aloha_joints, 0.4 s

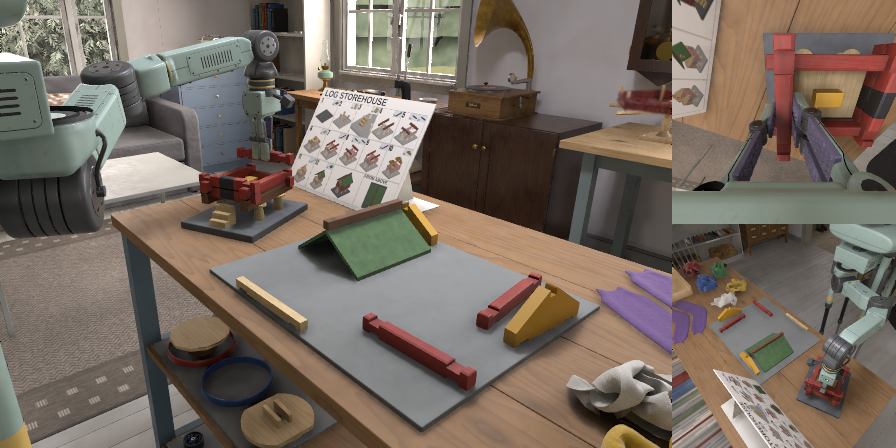R joints -65 104 86 61 79 100 68, 757 350 950, 0 0 -100, -91 -42 0, 19. Torso joints 618. Base. Camera 112 -749 1253, 58 73 -37, 78 -62 0
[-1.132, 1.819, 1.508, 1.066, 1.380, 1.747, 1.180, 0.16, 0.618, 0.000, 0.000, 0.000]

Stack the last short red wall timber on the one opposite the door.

[-1.138, 1.812, 1.512, 1.077, 1.386, 1.736, 1.174, 0.08, 0.618, 0.000, 0.000, 0.000]
